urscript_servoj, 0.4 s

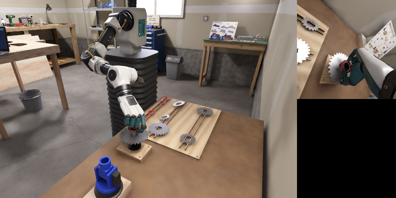R joints 8 58 79 41 -54 10, 448 -654 886, -3 -18 -98, 95 -31 2, 24, tips 16 20 106, 17 73 107, 6 44 66, -10 41 59, -21 40 53. Torso joints 359. Base. Camera 786 -1106 1300, -46 77 -44, 86 51 0
servoj([0.1351, 1.0156, 1.3719, 0.7126, -0.9364, 0.1812])
rq_move(192)
set_thumb([0.016, 0.020, 0.106])
set_index([0.017, 0.073, 0.107])
set_middle([0.006, 0.044, 0.066])
set_ring([-0.010, 0.041, 0.059])
set_little([-0.021, 0.040, 0.053])
set_torso([0.359])
set_base([0.000, 0.000, 0.0000])

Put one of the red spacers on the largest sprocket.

servoj([0.1449, 1.0466, 1.3249, 0.8732, -0.9065, 0.1329])
rq_move(233)
set_thumb([0.016, 0.023, 0.105])
set_index([0.018, 0.068, 0.106])
set_ring([-0.010, 0.042, 0.059])
set_base([0.000, 0.000, -0.0002])
